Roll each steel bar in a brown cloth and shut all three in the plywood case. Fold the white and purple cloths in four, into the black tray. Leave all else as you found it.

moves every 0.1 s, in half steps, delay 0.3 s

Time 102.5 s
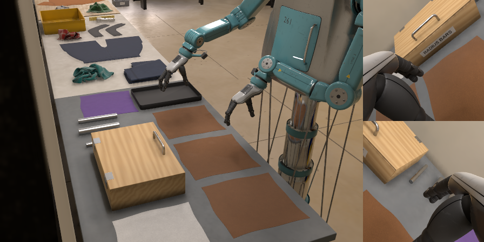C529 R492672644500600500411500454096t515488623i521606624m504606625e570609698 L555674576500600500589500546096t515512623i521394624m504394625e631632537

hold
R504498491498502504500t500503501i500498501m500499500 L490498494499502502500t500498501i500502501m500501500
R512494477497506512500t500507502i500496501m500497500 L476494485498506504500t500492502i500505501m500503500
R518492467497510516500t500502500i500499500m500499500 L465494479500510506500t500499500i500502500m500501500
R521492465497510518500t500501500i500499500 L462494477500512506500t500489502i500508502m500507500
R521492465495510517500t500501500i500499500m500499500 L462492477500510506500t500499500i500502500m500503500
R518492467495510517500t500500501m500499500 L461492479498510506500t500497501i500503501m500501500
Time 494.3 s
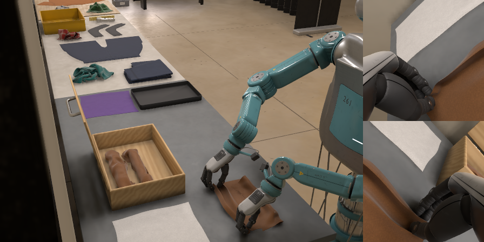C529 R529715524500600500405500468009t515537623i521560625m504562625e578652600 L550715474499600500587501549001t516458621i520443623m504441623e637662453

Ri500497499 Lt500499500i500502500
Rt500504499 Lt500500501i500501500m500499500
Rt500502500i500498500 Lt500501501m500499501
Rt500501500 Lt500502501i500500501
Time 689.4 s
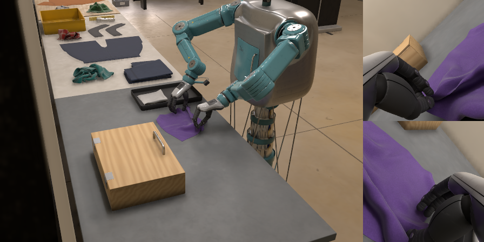C529 R497714669498600499415498447035t515522625i521572626m504572625e502642750 L519709623468594489588534532000t515457622i521445624m504446624e568639572

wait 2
Rt500502500i500498500m500499500
Rt501507499i500494499m500497499
Rt501513498i500491498m500495499
Rt501513498i500492498
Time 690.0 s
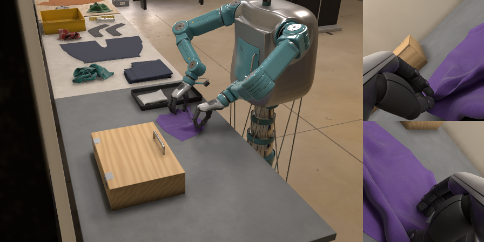C529 R497715669498600499415498447034t515523624i521571626m504571625e502642750 L519709623468594489588534532000t515457622i521445624m504446624e568639572

Rt501511497i500493498m500495499
Rt500505499i500496500
Rt500499500i500499500m500498500
Rt499496502i500502501
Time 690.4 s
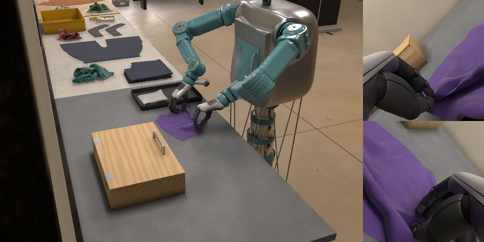C529 R497715669498600499415498447013t516536622i521562623m504566624e502642750 L519709623468594489588534532000t515457622i521445624m504446624e568639572

Rt499496502m500500501
Rt499494502i500504501m500501501
Rt499492502i500504501m500501501
Rt499491502i500503501
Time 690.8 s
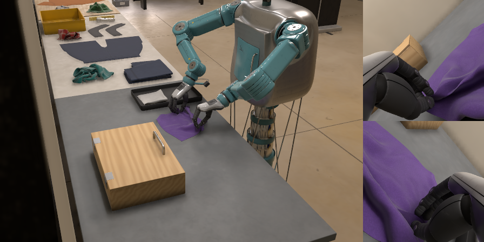C529 R497715669498600499415498447013t516535622i521561624m504564624e502642750 L519709623468594489588534532000t515457622i521445624m504446624e568639572

Rt500497501
Rt501503500i500498500m500499500
Rt501508498i500495499m500498499
Rt501509498i500494499m500497499
Rt501513496i500492497m500495498
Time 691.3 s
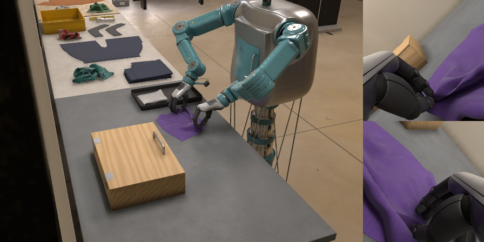C529 R497715668498600499415498447019t515531624i521565625m504565625e502642750 L519709623468594489588534532000t515457622i521445624m504446624e568639572

hold
Rt501510497i499493498m500496499
Rt501508497
Rt501509496i499493498m501496499
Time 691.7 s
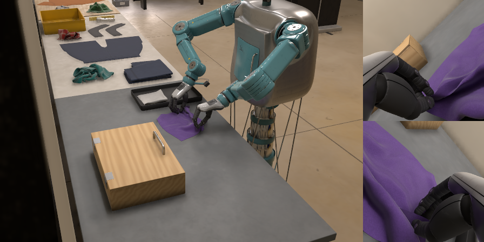C529 R497715669498600499415498447005t516540622i521559624m504562624e502642750 L519709623468594489588534532000t515457622i521445624m504446624e568639572

Rt502509497m501497500
Rt501507498i500495499
Rt501505499i500496499m500499500
Rt501503499i500497499
Rt501501500i500498500
Rt500498501i500500501m500500501
Rt500497501i500501501m500501501
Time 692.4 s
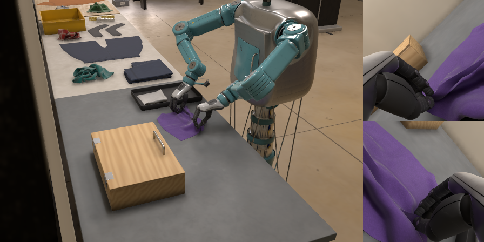C529 R497715669498600499415498447001t515542622i521557624m505558624e502642750 L519709623468594489588534532000t515457622i521445624m504446624e568639572

hold
Rt500498501
Rt500497501
Rt500502500i500499500m500499500
Rt501508497i500495498m500497499
Rt502514495i500491497m500495499
hold
Rm500496499
Rt502513495i499491497
Rm500496498
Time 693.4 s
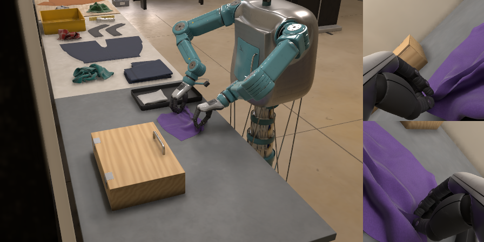C529 R497715669498600499415498447000t515542623i521556624m505557624e502642750 L519709623468594489588534532000t515457622i521445624m504446624e568639572

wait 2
R500496500t502514495
R500490500 L498498499
R498482499 L496496498501500498500
R500478500i500490496m500496498 L496492498
R499470502499502502500 L496484498502500496500
R497462501498504504500 L493476497502500494500
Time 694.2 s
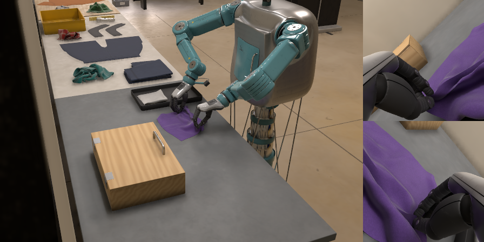C529 R497714669498600499415498447000t515542623i520556625m504556624e502642750 L518709623468594489588534532000t515457622i521445624m504446624e568639572

R494452500498504506500 L489464495
R491446501498504506500m500496499e491472505 L486456496500500496500e495464491
R488444502498504506500e491468505 L484448496500500494500e493458491
R487444501496506505500e491470505 L481446494e498458490
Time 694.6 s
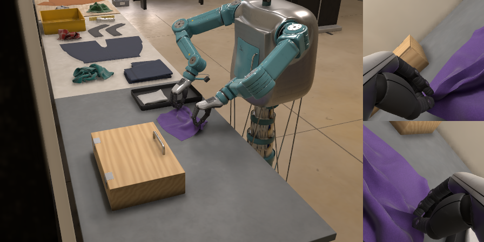C529 R496707669496600498414496448000t516543623i521556625m504555624e501638751 L517705622471595490589531533000t515457622i521445624m504446624e568635570

R485450500496506505500 L479452493502500496500e499464491
R485458500498504504500t501514494 L479460493502500496500e500468494
R483466499498504504500 L477468493502500496500e500472496
R482470497498506504500 L475472492
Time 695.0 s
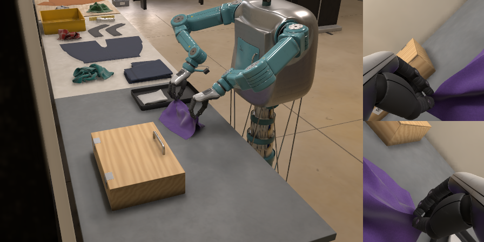C529 R494696669493600496413492451000t516543623i521556625m504554624e500633752 L514695621474596490590528533000t515457622i521445624m504446624e568628569

R478474495498506504500 L473476491501500498500
R473476493498506504500 L470474489501500498500
R468476493498504504500 L466476488501500498500
R466478492498504504500 L462478486501500498500
